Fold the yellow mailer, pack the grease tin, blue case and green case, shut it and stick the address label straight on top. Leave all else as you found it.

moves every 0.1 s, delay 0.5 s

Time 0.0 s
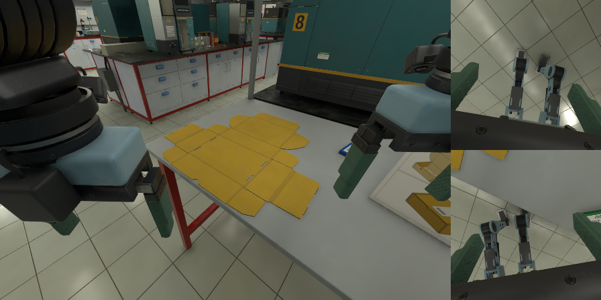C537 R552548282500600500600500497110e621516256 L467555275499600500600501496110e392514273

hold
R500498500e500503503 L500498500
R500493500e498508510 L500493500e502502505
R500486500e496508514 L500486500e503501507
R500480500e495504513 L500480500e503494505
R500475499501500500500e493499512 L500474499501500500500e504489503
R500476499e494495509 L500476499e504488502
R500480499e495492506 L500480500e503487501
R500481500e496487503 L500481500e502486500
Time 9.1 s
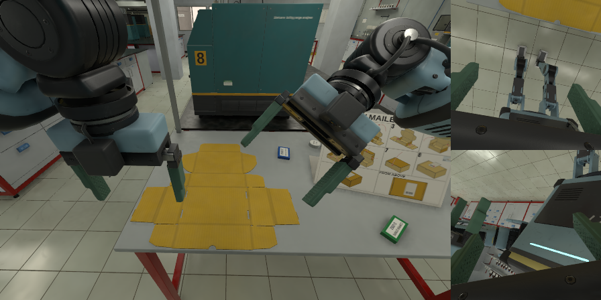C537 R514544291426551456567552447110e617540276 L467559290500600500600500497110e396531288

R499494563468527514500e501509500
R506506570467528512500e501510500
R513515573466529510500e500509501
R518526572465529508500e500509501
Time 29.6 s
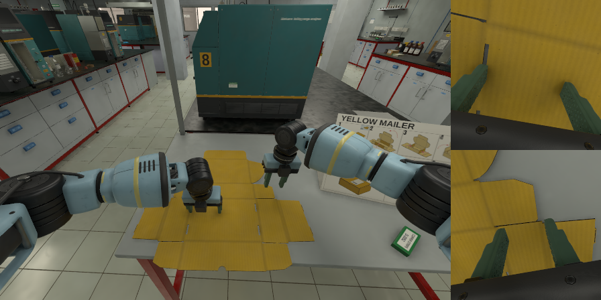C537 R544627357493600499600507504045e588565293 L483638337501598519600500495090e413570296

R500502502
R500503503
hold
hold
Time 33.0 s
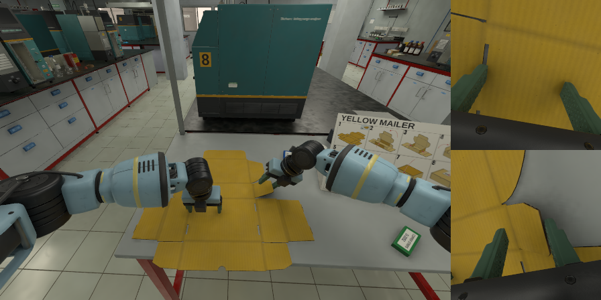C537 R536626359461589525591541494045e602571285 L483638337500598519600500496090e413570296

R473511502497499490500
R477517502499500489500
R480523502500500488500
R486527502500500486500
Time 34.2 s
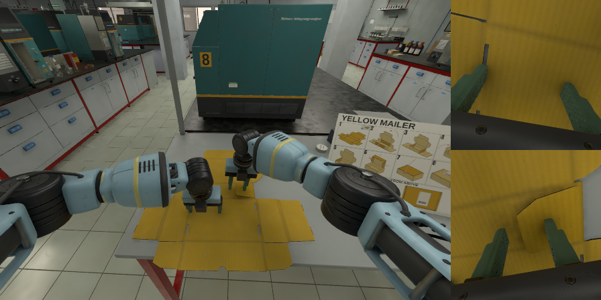C537 R512630359495600500600505503045e557564297 L483638336500598519600500496090e413570296

R513493478499481503500
R506499474500481501500e532497494
R503502471500481501500e528497494
R502503467500481500500e526499493
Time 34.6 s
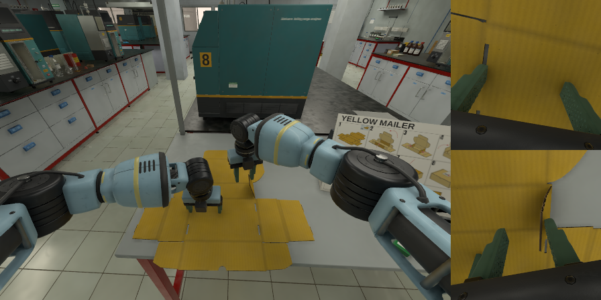C537 R520617358504600501596496526045e569557298 L483638337501598519600500496090e413570296

R502504464500481500500e525501493
R501504462500480500500e523500492
R501504461500481500500
R500503461500481500500
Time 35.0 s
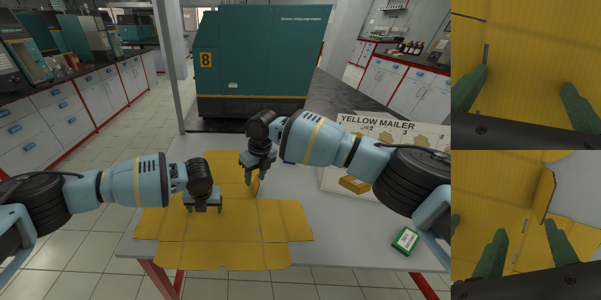C537 R525614347500600501585499553045e584556295 L483638337501598519600500496090e413570296

R500505462501481499505
R499505467503482498500
R498506472506483497509
R495509475509484497500
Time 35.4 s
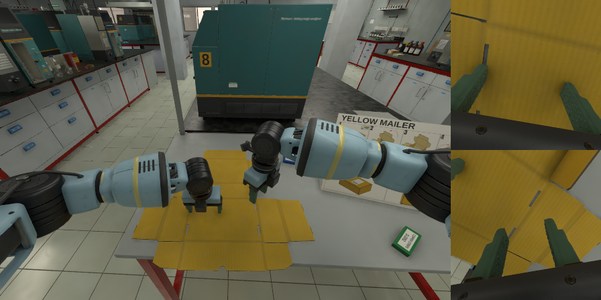C537 R526615330500600503566498575045e595556291 L483638337501598519600500496090e413570296

R493512477510485497508
R490514478511485497500e492502504
R488516479511485497509
R486517479511485497500
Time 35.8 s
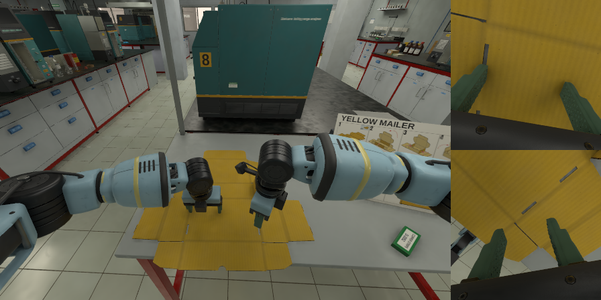C537 R526617314501600507542493590057e600557289 L483638337501598519600500496090e413570296

R487516481510486497500
R492510489506491498500
R497504497
hold
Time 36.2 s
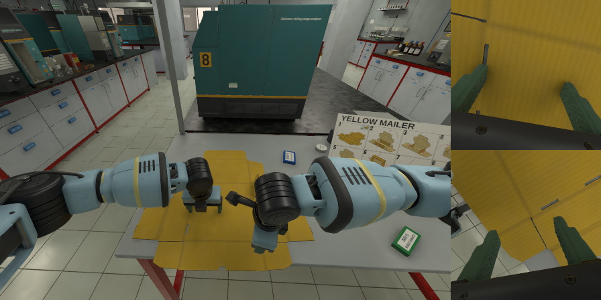C537 R522621303502597524519476595073e597558290 L483638337500598519600500496090e413570296

hold
R501520505501500500500
R502536508502499500500
R502533510
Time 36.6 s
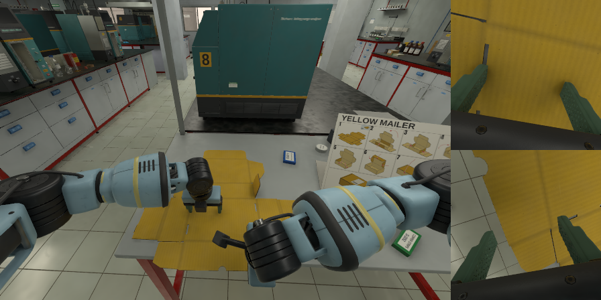C537 R518626296501593536503464593075e592561292 L483638336500598519600500496090e413570296

R501519511
R500509513
R500502514500500500500e499495501
R501494509501500500500
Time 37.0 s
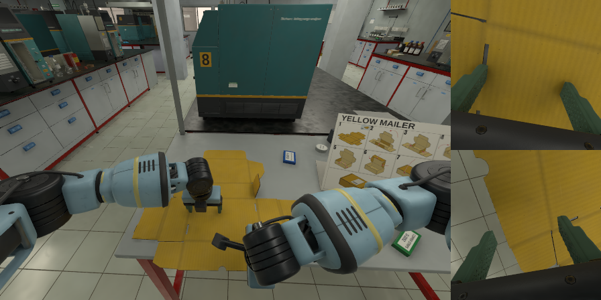C537 R518632297501593537502463593075e592565291 L483638337501598519600500496090e413570296

R500486506503501500500
R500480507503501500500
R499475509502500500500
R499472514
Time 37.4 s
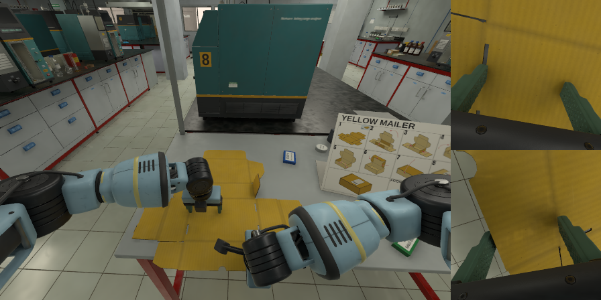C537 R518639302500593537502463593076e592567291 L483638336500598519600500496090e413570296

R499472519
R500473525
R500476530499501501500
R501484535497500501500e502485500
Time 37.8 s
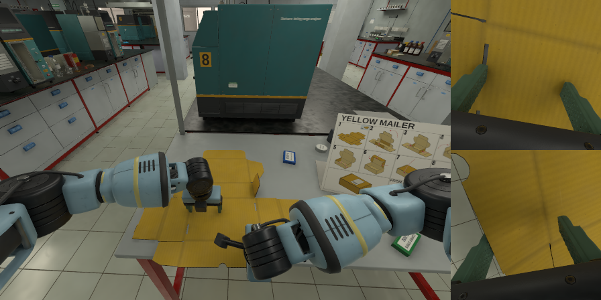C537 R519633303501592540502460592076e592563292 L483638337500598519600500496090e413570296

R501494538495500500500
R501505539493500500500
R501515536491500500500
R501525530489500500500
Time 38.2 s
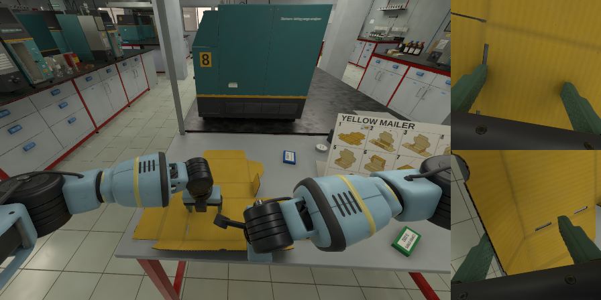C537 R519622311501592540501460592076e594556292 L483638337500598519600500496090e413570296

R501527523489501500495
R502507509
R502486501501501500489
R502472498504502501500e509482498
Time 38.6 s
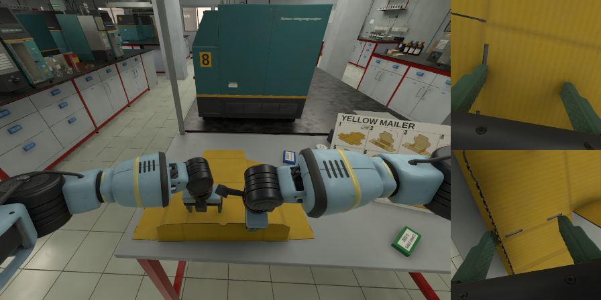C537 R519621326501595531501469595076e592555293 L483638337500598519600500497090e413570296

R502468493504503501482e510479497
R506478483503505502500
R511490475501506505477
R517496470500506506500
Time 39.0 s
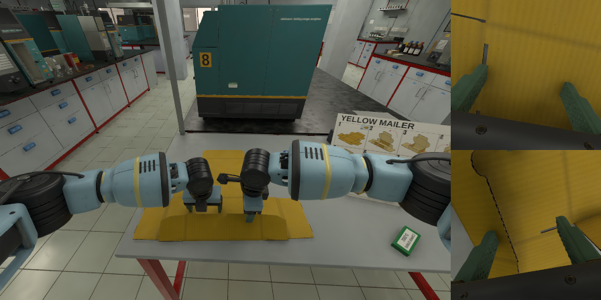C537 R519625331501598518502482598064e590557294 L483638337500598519600500497090e413570297

R522497466500506506480
R524498464500506506500
R525499464500505505490
R528501464500502503500e534499474
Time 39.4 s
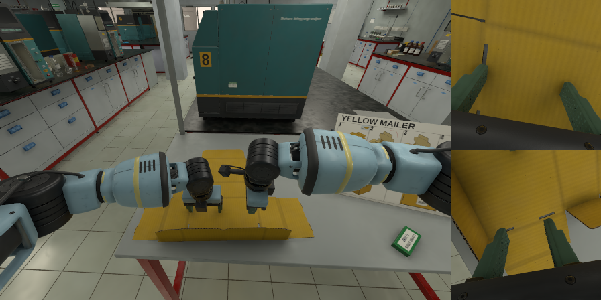C537 R521614325499597523508477597037e597551291 L483638337500598519600500497090e414570296

R528506464
R520519476
R509534491
R499542506
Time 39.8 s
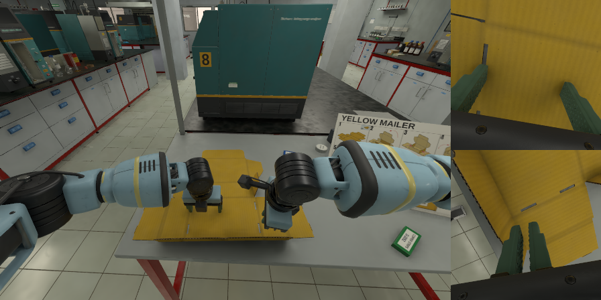C537 R530613310492597524519478596002e612553281 L483638337500598519600500497090e413570296

R495540516
R501521524499500500500e493505505
R507501529498500500500
R505491532496500500500
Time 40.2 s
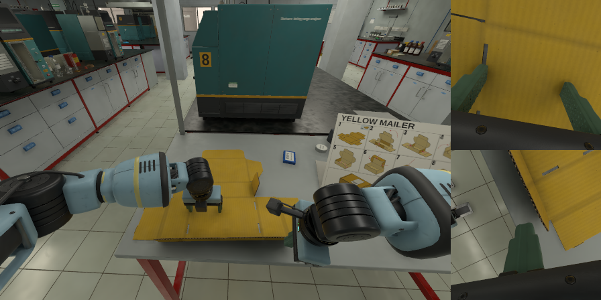C537 R540618297490596525520478595000e621557273 L483638337500598519600500497090e413570297

R497490533496500500500
R486491531497500500500
R479494526498500500500
R473496518500500500500
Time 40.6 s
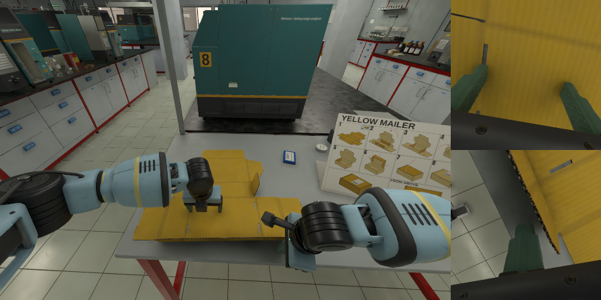C537 R540630304490597523520479596000e619560275 L483638337500598519600500497090e413570296

R470497511502500500500
R467498502504500500500e476499515
R467500494506500500500e477500513
R472504485506501500500e481504510
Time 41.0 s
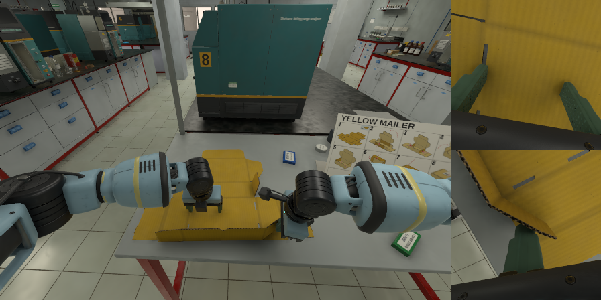C537 R537626317490598518520484597000e612558281 L483638337500598519600500497090e413570296

R478508479505501501500e486507506
R488507485
hold
R500502501
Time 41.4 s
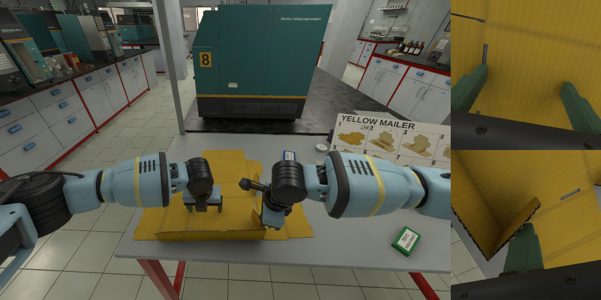C537 R524625320491597522520480596000e601558288 L483638337500598519600500497090e413570296

hold
hold
R510497512 L497493495497509502500
R521493521 L495474490496517503500
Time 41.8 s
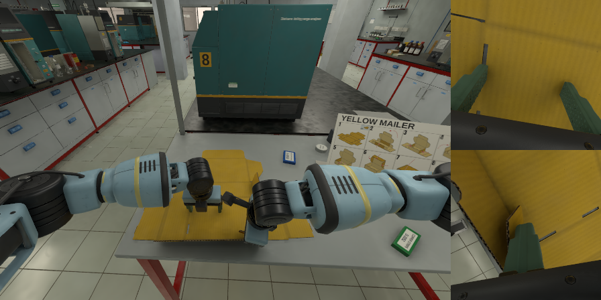C537 R517627313490596528521475594000e598560290 L483638337500598519600500497090e414570296

R531489514 L498464491497520502500
R535488500500499499510 L501471489497520502495
R530484492498498498508 L503477488497520503500e498483502
R521480493496497496520 L503479487497520503500
